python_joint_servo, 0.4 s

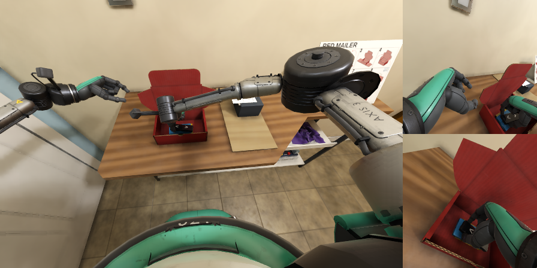R joints 92 10 -110 91 47 -70 97, 500 72 868, 0 0 -100, 100 -1 0, 17, tips 15 23 125, 15 66 126, 7 45 62, -11 43 56, -22 41 51. L joints 48 66 -50 86 -45 38 168, 568 247 993, 1 -82 -58, -98 11 -17, 18, tips 15 -23 125, 15 -70 126, 6 -44 75, -10 -40 66, -22 -39 59. Torso joints 283. Base. Head -6 49. Camera 113 -7 1328, 58 -6 -81, -10 -100 1
right.servo_j([1.604, 0.168, -1.918, 1.590, 0.815, -1.220, 1.699])
right.gripper.move(0.017)
right.move_thumb(0.015, 0.023, 0.125)
right.move_index(0.015, 0.066, 0.126)
right.move_middle(0.007, 0.045, 0.062)
right.move_ring(-0.011, 0.043, 0.056)
right.move_little(-0.022, 0.041, 0.051)
left.servo_j([0.841, 1.151, -0.875, 1.499, -0.781, 0.669, 2.936])
left.gripper.move(0.018)
left.move_thumb(0.015, -0.023, 0.125)
left.move_index(0.015, -0.070, 0.126)
left.move_middle(0.006, -0.044, 0.075)
left.move_ring(-0.010, -0.040, 0.066)
left.move_little(-0.022, -0.039, 0.059)
torso.move(0.283)
base.move(0.000, 0.000, 0.000)
head.move(-0.098, 0.861)

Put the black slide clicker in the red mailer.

right.servo_j([1.721, 0.320, -1.890, 1.779, 0.889, -1.262, 1.672])
right.gripper.move(0.023)
right.move_thumb(0.015, 0.018, 0.125)
right.move_index(0.015, 0.072, 0.126)
right.move_middle(0.007, 0.044, 0.064)
right.move_ring(-0.011, 0.043, 0.057)
right.move_little(-0.021, 0.040, 0.052)
left.servo_j([0.851, 1.143, -0.883, 1.494, -0.793, 0.664, 2.945])
left.move_thumb(0.015, -0.024, 0.124)
left.move_little(-0.021, -0.039, 0.059)
